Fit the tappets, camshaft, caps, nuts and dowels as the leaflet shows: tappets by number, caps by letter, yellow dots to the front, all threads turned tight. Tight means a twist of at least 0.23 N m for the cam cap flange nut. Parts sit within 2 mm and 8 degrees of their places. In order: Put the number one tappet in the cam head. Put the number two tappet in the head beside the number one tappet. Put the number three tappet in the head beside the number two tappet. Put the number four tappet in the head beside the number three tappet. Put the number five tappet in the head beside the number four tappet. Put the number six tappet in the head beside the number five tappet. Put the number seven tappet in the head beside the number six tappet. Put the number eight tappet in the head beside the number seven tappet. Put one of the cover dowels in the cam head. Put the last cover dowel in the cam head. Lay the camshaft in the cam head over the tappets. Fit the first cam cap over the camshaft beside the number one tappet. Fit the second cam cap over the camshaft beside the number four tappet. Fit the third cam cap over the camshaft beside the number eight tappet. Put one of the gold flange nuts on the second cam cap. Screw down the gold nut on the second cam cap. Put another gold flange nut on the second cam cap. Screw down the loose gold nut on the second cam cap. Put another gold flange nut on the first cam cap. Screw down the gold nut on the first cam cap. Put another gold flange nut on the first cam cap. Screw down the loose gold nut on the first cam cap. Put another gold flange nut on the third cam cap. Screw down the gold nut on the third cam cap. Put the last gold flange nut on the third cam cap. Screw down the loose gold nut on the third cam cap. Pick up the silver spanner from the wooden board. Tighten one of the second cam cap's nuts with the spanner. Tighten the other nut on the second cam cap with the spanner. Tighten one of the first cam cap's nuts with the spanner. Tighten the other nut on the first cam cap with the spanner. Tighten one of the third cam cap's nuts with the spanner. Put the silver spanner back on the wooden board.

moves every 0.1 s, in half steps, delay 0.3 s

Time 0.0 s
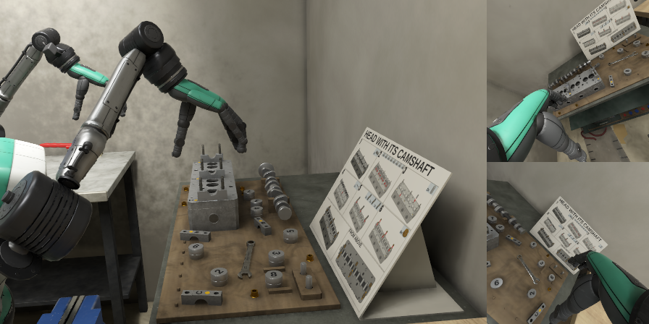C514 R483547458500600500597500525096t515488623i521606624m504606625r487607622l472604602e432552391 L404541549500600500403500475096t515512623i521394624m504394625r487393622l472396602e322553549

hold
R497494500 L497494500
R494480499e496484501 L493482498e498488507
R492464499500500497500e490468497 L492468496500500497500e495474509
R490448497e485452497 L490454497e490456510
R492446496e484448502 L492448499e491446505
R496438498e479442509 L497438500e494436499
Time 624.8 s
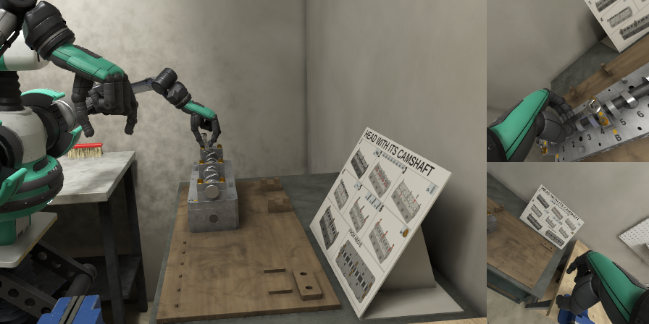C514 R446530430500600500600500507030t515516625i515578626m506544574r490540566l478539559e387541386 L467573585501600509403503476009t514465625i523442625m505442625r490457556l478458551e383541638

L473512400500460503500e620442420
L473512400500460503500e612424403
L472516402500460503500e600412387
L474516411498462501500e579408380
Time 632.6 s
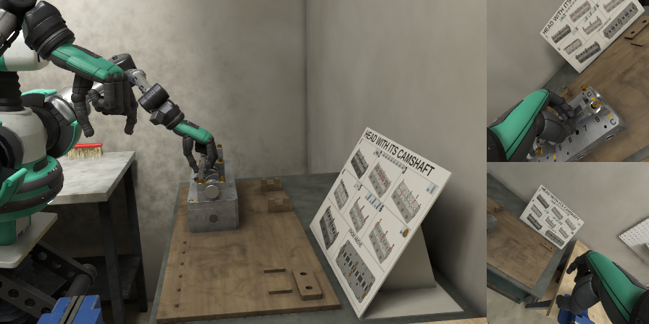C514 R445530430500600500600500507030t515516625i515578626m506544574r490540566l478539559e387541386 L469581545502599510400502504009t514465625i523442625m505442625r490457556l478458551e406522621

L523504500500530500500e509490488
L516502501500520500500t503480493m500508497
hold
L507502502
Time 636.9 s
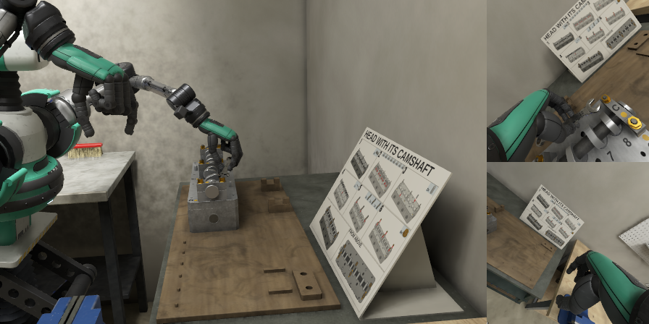C514 R446530430500600500600500507030t515516625i515578626m506544574r490540566l478539559e387541386 L485582552505600498401505510008t514465624i523441625m506442625r490457556l478458551e405527624

L505502496
L507502499
L507504499498502501500
L507502499
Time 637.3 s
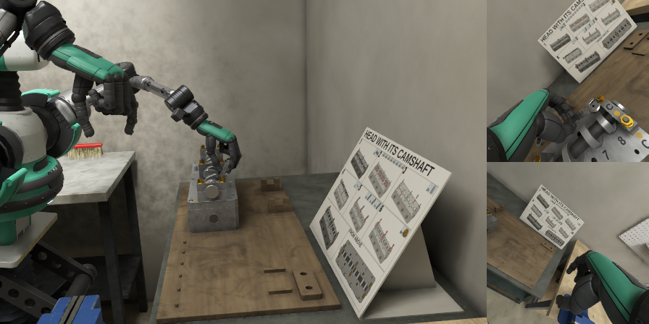C514 R446530430500600500600500507030t515516625i515578626m506544574r490540566l478539559e387541386 L484583549505600500401505512008t514465624i523441625m506442625r490457556l478458551e406527623

L507502502500502500500
L507502502500502500500
hold
hold
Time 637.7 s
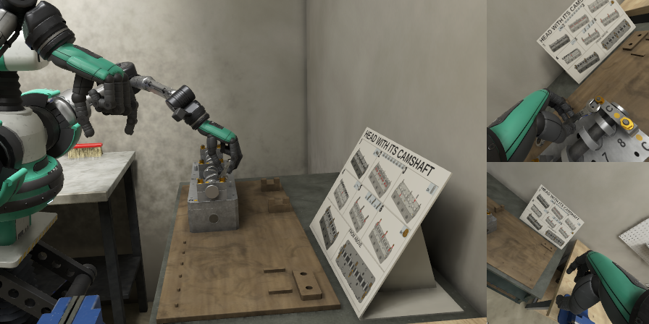C514 R446530430500600500600500507030t515516625i515578626m506544574r490540566l478539559e387541386 L485583549505600499401505513008t514465624i523441625m506442625r490457556l478458551e406527623

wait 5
L503502500
hold
hold
hold
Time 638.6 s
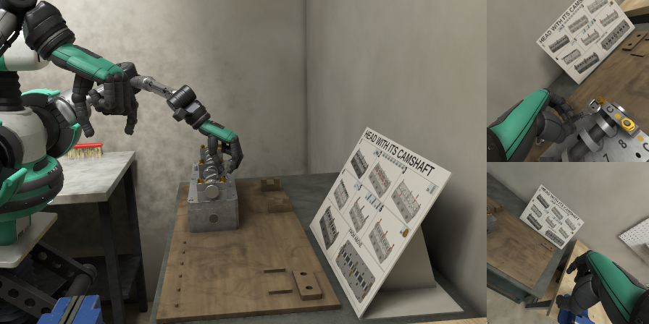C514 R446530430500600500600500507030t515516625i515578626m506544574r490540566l478539559e387541386 L485583548505600499401505514008t514465624i523442625m506441625r490457556l478458551e406527623

L510502500500512500500
L516502498500522500500
L519504498500528500500
L519504498500528500500
L520504497498528501500e511492489
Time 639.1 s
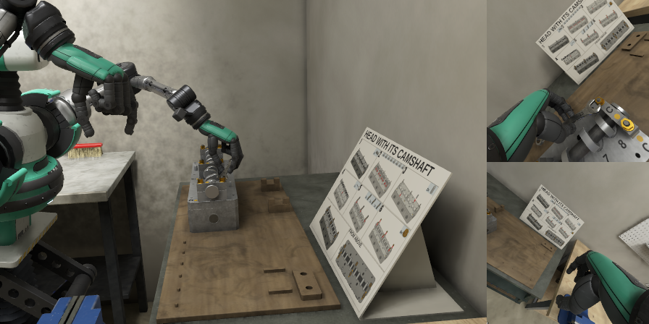C514 R446530430500600500600500507030t515516625i515578626m506544574r490540566l478539559e387541386 L486583548505600499402505519008t514465624i523442625m506441625r490457556l478458551e407528623

L520500497497528500500e513488485
L519502495499528498500e515494486
L516502495500524500500
L512502496498518501500
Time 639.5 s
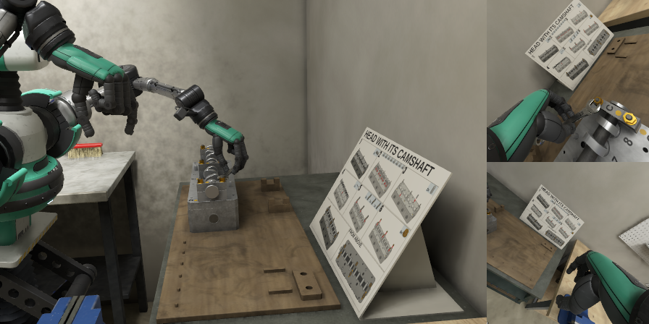C514 R446530430500600500600500507030t515516625i515578626m506544574r490540566l478539559e387541386 L489583547504600498408505538008t514465624i523442625m506441625r490457556l478458551e408529623

L509502495498514501500t501479492i499510496m500510495
L506504498500508500500
L503502500500506500500
hold
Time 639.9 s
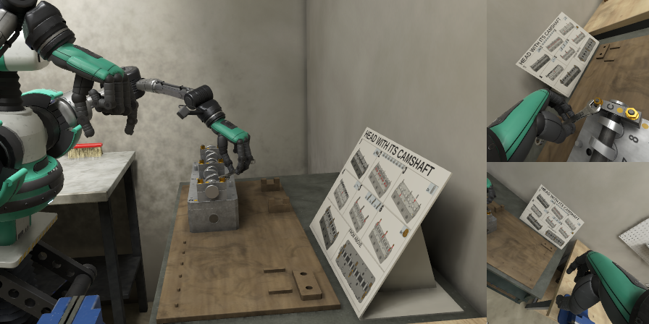C514 R446530430500600500600500507030t515516625i515578626m506544574r490540566l478539559e387541386 L492583546504600497414505551008t514465624i523442625m506441625r490457556l478458551e409531622

hold
hold
L504502499500504500500
L505502496500506500500
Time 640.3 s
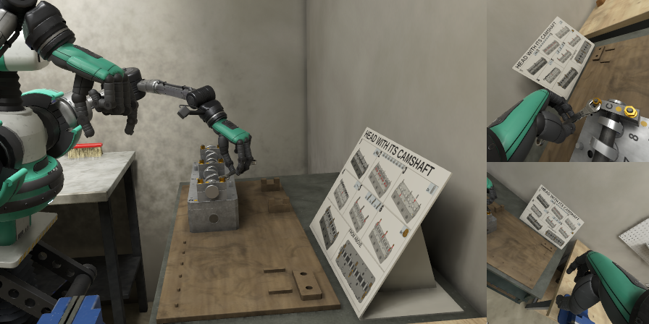C514 R446530430500600500600500507030t515516625i515578626m506544574r490540566l478539559e387541386 L492583545504600497416505555008t514465624i523441625m506441625r490457556l478458551e410531622

L506502495500512500500
L509504495500516500500
L512504493500520500500
L514502495498522501500
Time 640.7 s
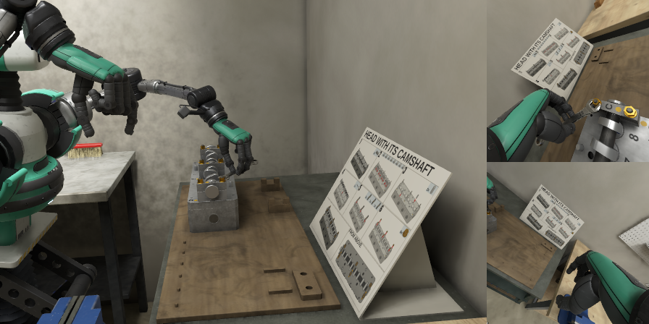C514 R446530430500600500600500507030t515516625i515578626m506544574r490540566l478539559e387541386 L492583544505600497420505559008t514465624i523441625m506442625r490457556l478458551e410532621

L509502495498518501500
L506502498500510500500
L504502499500504500500
hold
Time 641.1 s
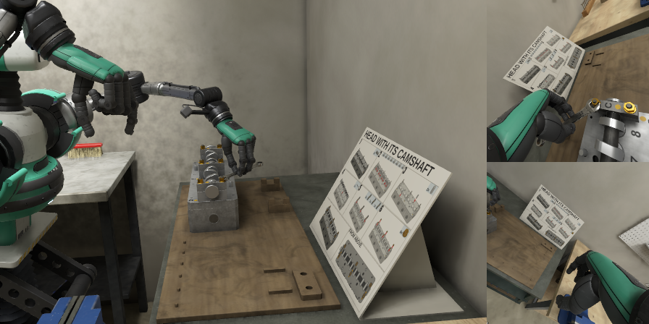C514 R446530430500600500600500507030t515516625i515578626m506544574r490540566l478539559e387541386 L494583543504600496428505569008t514465624i523441625m506442625r490457556l478458551e413534620

hold
Lt503479492
hold
L498502504500492500500
L495502506500482500500
L495500504500484500500
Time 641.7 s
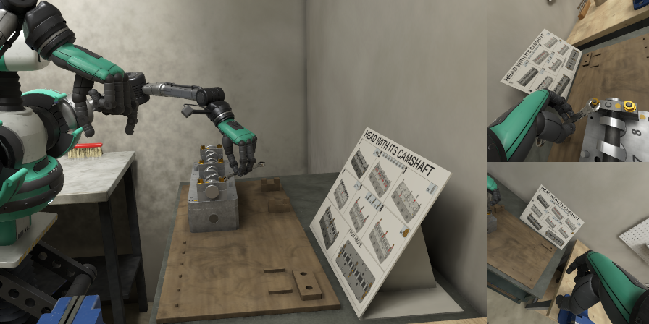C514 R446530430500600500600500507030t515516625i515578626m506544574r490540566l478539559e387541386 L494583543504600497428505569008t514465624i523441625m506442625r490457556l478458551e413535620

L498502501500494500500e503478490
L509502495500514500500e514484482
L517504489500530500500
L520504487498536501500
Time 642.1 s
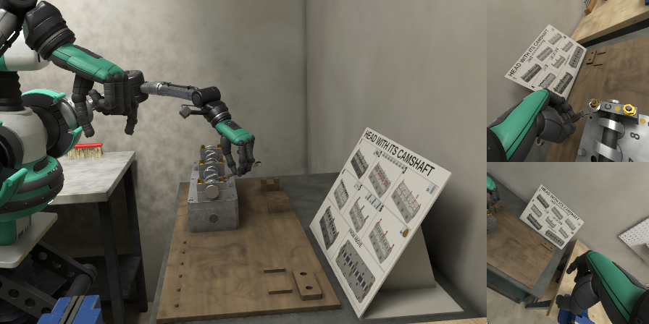C514 R445530430500600500600500507030t515516625i515578626m506544574r490540566l478539559e387541386 L493583543504600497422505563008t514465624i524441625m506442625r490457556l478458551e412533620

L519502485498536501500
L519502485500536500500
L518502484500536500500
L516502482500536500500
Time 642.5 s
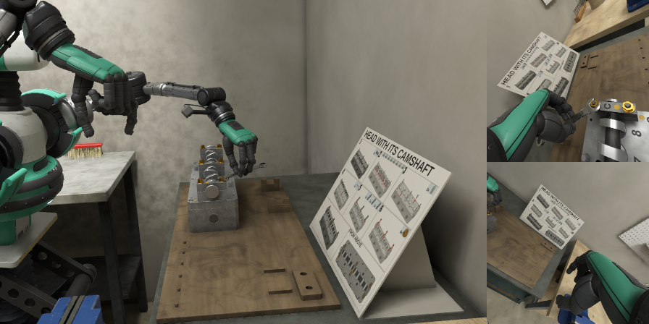C514 R446530430500600500600500507030t515516625i515578626m506544574r490540566l478539559e387541386 L495583540504600496436505576008t515465624i524442625m506442624r490457556l478458551e416536617

L515502481500536500500
L514502479500536500500
L512502480497534500500t502477491i498510496e530494457
L509500485497522500500e521492468
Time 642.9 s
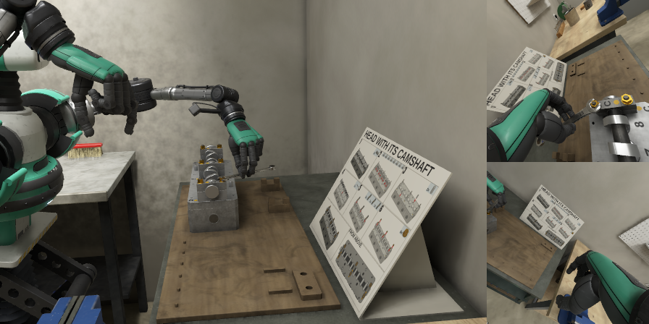C514 R445530430500600500600500507030t515516625i515578626m506544574r490540566l478539559e387541386 L498583537502600496457505590008t515465624i523442624m506442624r490457556l478458551e422540611

L507502492500510500500
hold
Lt502475490
hold
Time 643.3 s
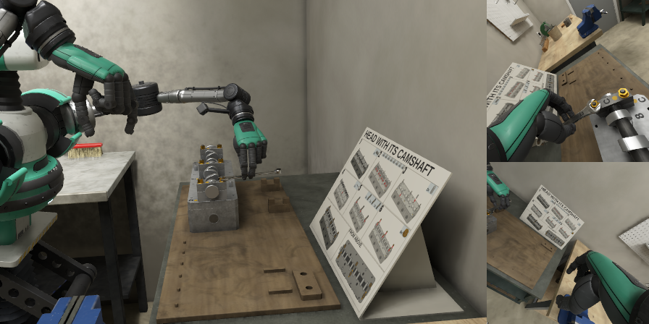C514 R446530430500600500600500507030t515516625i515578626m506544574r490540566l478539559e387541386 L499583534502600495475506597008t514466625i523442624m506443624r490457556l478458551e425542607

hold
L504502505500492500500
L502502509500486500500
L501502512500484500500
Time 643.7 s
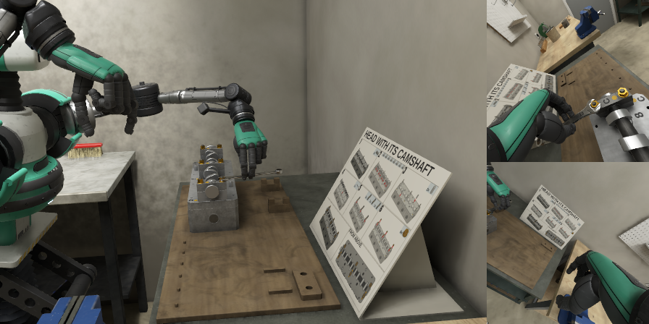C514 R445530430500600500600500507030t515516625i515578626m506544574r490540566l478539559e387541386 L499583534502600495476505597008t514466625i523443624m506443624r490457556l478458551e425542606

L500502513500486500500
L503502510t503475490i498511496m499511495
L509502508
L512502506500502500500
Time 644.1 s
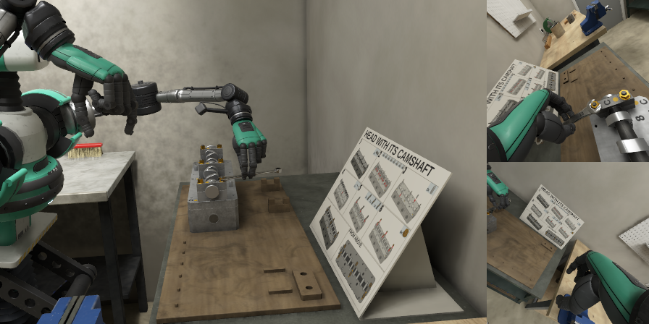C514 R446530430500600500600500507030t515516625i515578626m506544574r490540566l478539559e387541386 L498583535502600495466505594008t514465624i523442624m506442624r490457556l478458551e423541609

L512504506
L511504507
L512502509
L512502509
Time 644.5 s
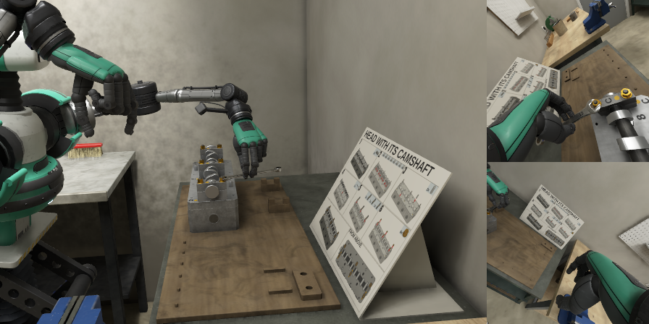C514 R446530430500600500600500507030t515516625i515578626m506544574r490540566l478539559e387541386 L499583536502600495467505594008t514465624i523442624m505442624r490457556l478458551e424541609

L511502507
L508494501500498500500
L504486492500494500500
L502486476500484500500
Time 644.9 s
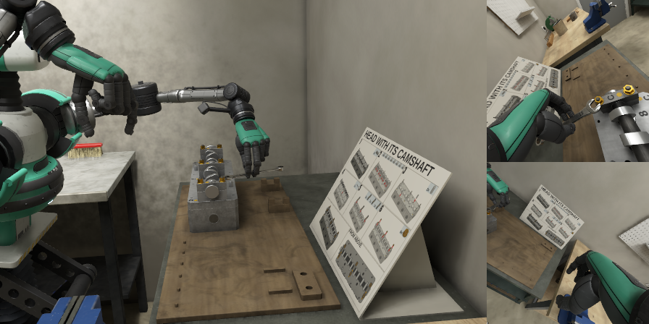C514 R446530430500600500600500507030t515516625i515578626m506544574r490540566l478539559e387541386 L501583537502600495467505594008t514465624i523442625m505442624r490457556l478458551e424541608

L500496457498474501500e503462485
L498512436498462501500e507458477
L496528420498454501500t509477491i499508497m500515493e513448462
L496542410500450500500t514478492i500504498
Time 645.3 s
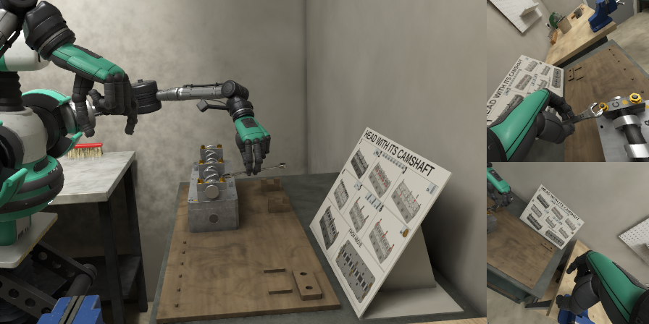C514 R446530430500600500600500507030t515516625i515578626m506544574r490540566l478539559e387541386 L501580533503600495457505590008t509465624i522444624m506439625r490457556l478458551e424539608

L497548408499450498500t521479493i501498501m498516493
L494556408497448500500t517480494i500500501
L495556412499448498500t505485494m499509496
L495556412499448498500t501491497m500503499
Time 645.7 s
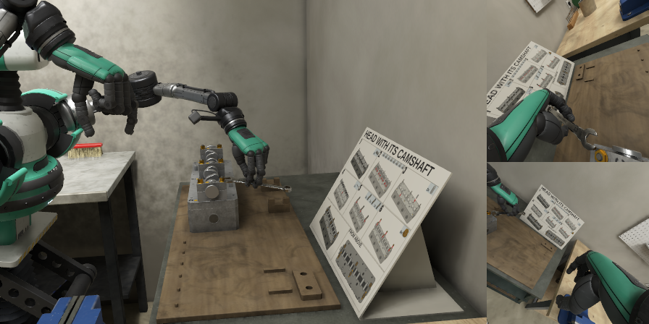C514 R446530430500600500600500507030t515516625i515578626m506544574r490540566l478539559e387541386 L500587516503600496431505572000t512458622i523447623m507443625r490457556l478458551e427531600

L498556413499448498500t500510504i501498501m501495503r500503510l501503508e532494379
L499556414499450498500r500502507l501502506e532530384
L496556417499452498500r500501505e526540381
L497550434499462498500r500500502l500500502e516534394
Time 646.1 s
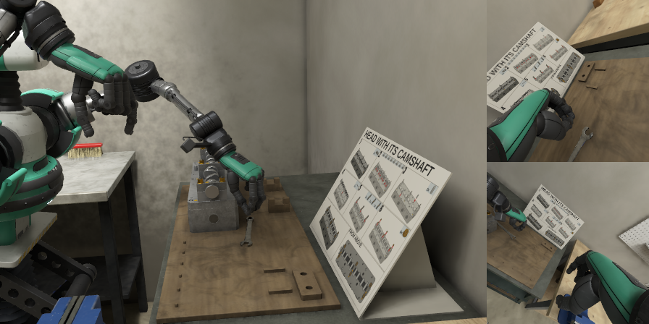C514 R445530430500600500600500507030t515516625i515578626m506544574r490540566l478539559e387541386 L498598498504600497410505543000t516454622i523445624m506447623r490458558l478460553e432526583

L499530466499478498500r500500502e508520428
Lr500500502l500500502
L502502503
hold
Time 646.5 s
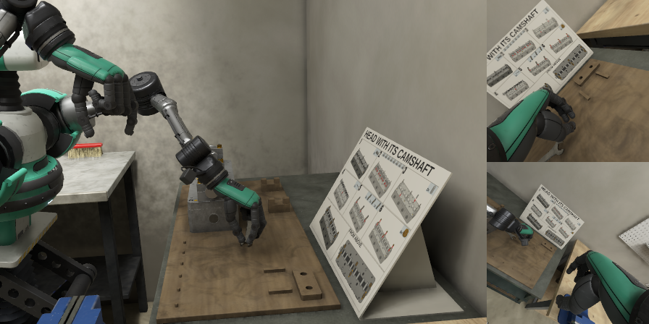C514 R446530430500600500600500507030t515516625i515578626m506544574r490540566l478539559e387541386 L497607484505600497402505519004t515462624i524444625m506443625r490459565l478461558e435534568

hold
hold
R502500503 Lt499502500i500498501
R502500506 Lt499511502i500487503m499505496
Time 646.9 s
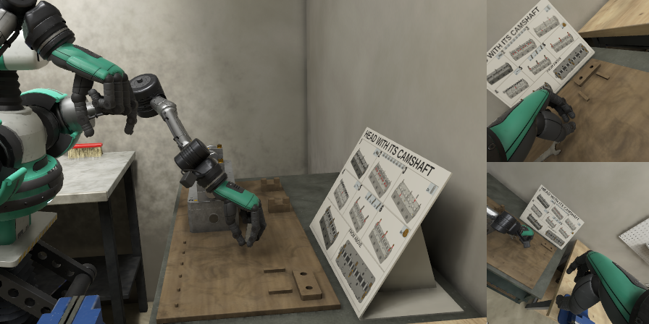C514 R446530430500600500600500507030t515516625i515578626m506544574r490540566l478539559e387541386 L497607484505600497402506519004t515463624i524444625m506443625r490459566l478461559e435534567

Lt499527503i498471503m499515478
Lt500539500i496461499m499515460
Lt501537497i493466496m501507461
Lt501524496m501498474
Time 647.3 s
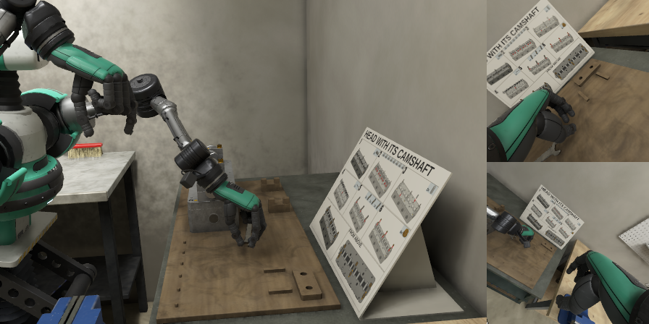C514 R445530430500600500600500507030t515516625i515578626m506544574r490540566l478539559e387541386 L497607484505600497402506519020t514475627i524429628m505451617r490459566l478461559e435534567

Li495492497
Li498498499
hold
hold
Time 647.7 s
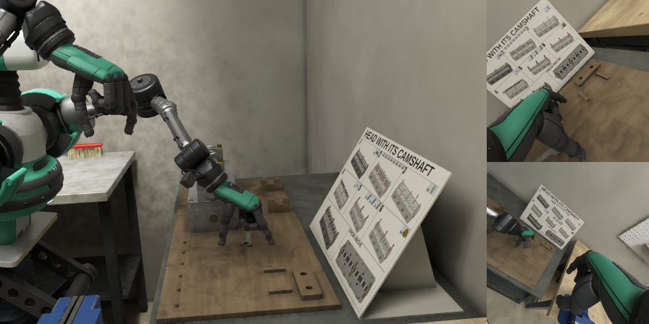C514 R445530430500600500600500507030t515516625i515578626m506544574r490540566l478539559e387541386 L497607484505600497402506519070t515512623i516395624m506457575r490459566l478461559e435534567

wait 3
L502502519506498501500t500494502i500506502
L501500537510498500500t500488502i500513502
L501502560518496501500t500485501i500516498
L501508580526494500500t500489499i500512495
L502512594531492501500t500492494i500510488e498492507
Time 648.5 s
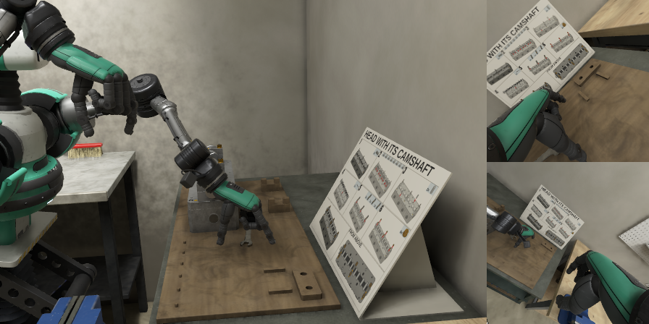C514 R445530430500600500600500507030t515516625i515578626m506544574r490540566l478539559e387541386 L497607486505600499402505518067t515509624i515398625m506457574r490459566l478461559e435533569

L503514599533492500500t500492488i501511485e499498508
L501516593531492501500t500490484i501510489e500506510
L501512580527492502500t500491487i501509494e502510503
L501512560520494502500t501488493i501509499e502504496
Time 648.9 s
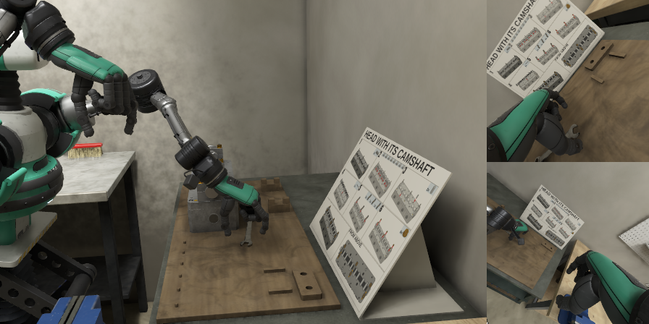C514 R445530430500600500600500507030t515516625i515578626m506544574r490540566l478539559e387541386 L497608506505598520401502514038t516491619i516420613m506457574r490459566l478461559e435532575

L503508536513496500500t501490498i500505500
L502506519t501490499i500505500
Lt500500499i500502499
L502502503501500502500t500498498i501508496m500500498r500500498l501500498
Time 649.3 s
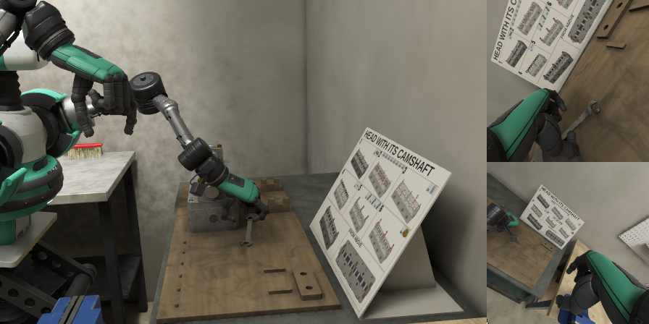C514 R445530430500600500600500507030t515516625i515578626m506544574r490540566l478539559e387541386 L497609519504594534401500510019t517478607i517431608m506457574r490459566l478461559e434533579

Lt500503500i500502500m500499500r500501500l501500500
Lt501498501
Li500499502m500500501r500500501l500500501
L502504503t500492498i501507497m500500498r500499499l500500499
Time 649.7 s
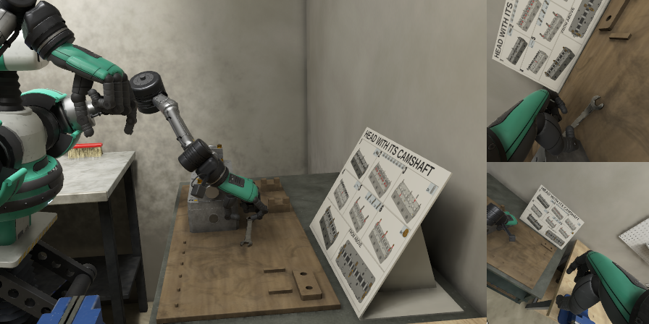C514 R445530430500600500600500507030t515516625i515578626m506544574r490540566l478539559e387541386 L497609519504593536400500510013t517474605i518436606m506457573r490459565l479461559e434533579

Lt500498500i499500500m500500501r500500501l500500501
Li500498501m500500501r500500501l500500501
hold
L505512504
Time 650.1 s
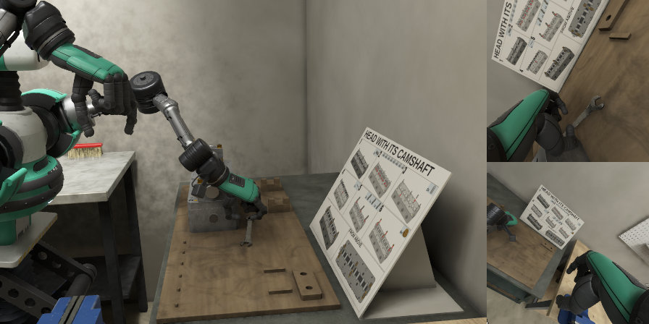C514 R445530430500600500600500507030t515516625i515578626m506544574r490540566l478539559e387541386 L497609519503593536400500510008t517470605i518439606m506456573r490460565l479461559e434533579

L508526507
L509538505e508530484
L509542505e508534484
L508538507e507528482
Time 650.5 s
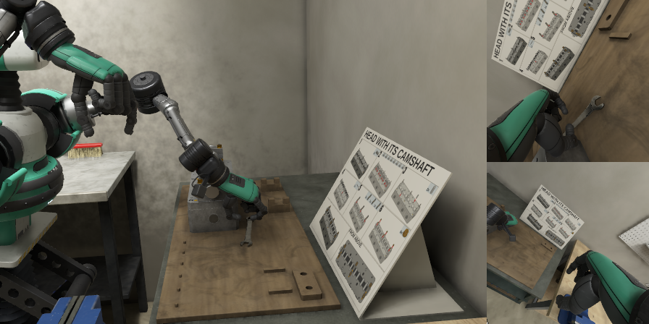C514 R445530430500600500600500507030t515516625i515578626m506544574r490540566l478539559e387541386 L498611520503593536400500510011t517471606i518435608m506456574r490460566l479461560e435535579

L504530505
L501522502
L501516502
L504512502
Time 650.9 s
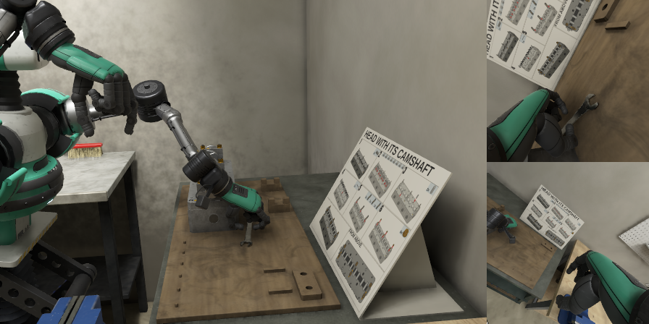C514 R445530430500600500600500507030t515516625i515578626m506544574r490540566l478539559e387541386 L499618520503593536400500510011t517471606i518435608m506456574r490460566l479461560e436541579

hold
L502508503498500501500
Li499499501
L501510502t500499500
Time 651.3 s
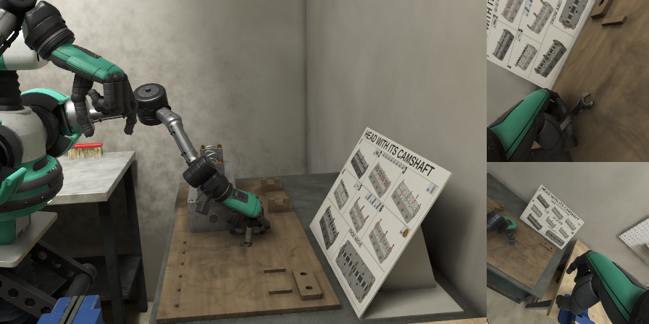C514 R445530430500600500600500507030t515516625i515578626m506544574r490540566l478539559e387541386 L499620520504593536400500510010t517472606i518436607m506456574r490460566l479461560e436542579

Li499498501
hold
hold
L502508503t500495500i500504501
hold
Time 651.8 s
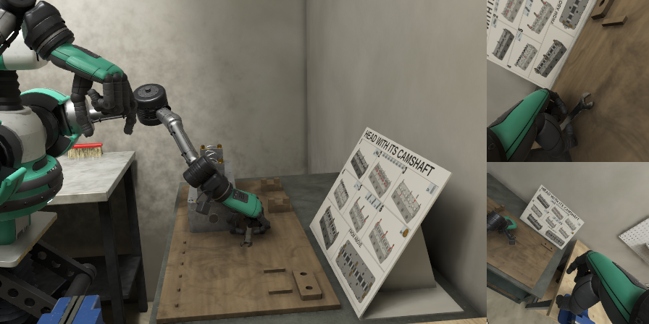C514 R445530430500600500600500507030t515516625i515578626m506544574r490540566l478539559e387541386 L499620520503594535400500510010t517471606i518436607m506456574r490460566l479461560e436542579

Li500504501
Lt500503500i500505500
hold
Li500505500
Li500505500
